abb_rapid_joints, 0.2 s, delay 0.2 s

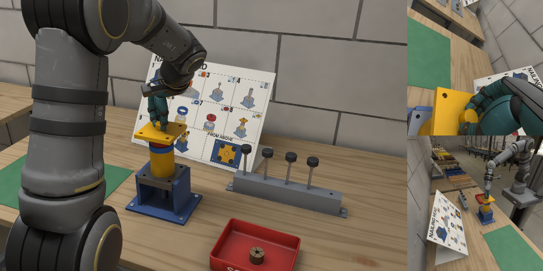R joints -8 13 -5 106 43 43 -75, 492 115 228, -1 0 -100, 62 78 -1, 16, tips 12 24 104, 20 52 105, 4 53 105. Torso joints 569. Base. Camera -177 -264 605, 82 33 -47, 38 -92 0
MoveAbsJ [-8.4,12.6,-5.3,106.5,42.9,43.2,-75.4], vmax, fine, tool0;
g_MoveTo 15.7;
Set_thumb [12.5,24.4,104.3];
Set_index [19.8,52.3,105.3];
Set_middle [4.4,53.2,104.7];
Set_torso [568.7];
Set_base [0.0,0.0,0.0];

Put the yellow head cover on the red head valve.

MoveAbsJ [-8.3,13.1,-5.1,106.9,43.3,42.9,-75.8], vmax, fine, tool0;
g_MoveTo 0.8;
Set_thumb [15.1,46.0,96.6];
Set_index [17.8,40.1,100.6];
Set_middle [4.4,44.5,101.0];
Set_base [-0.1,-0.1,0.0];
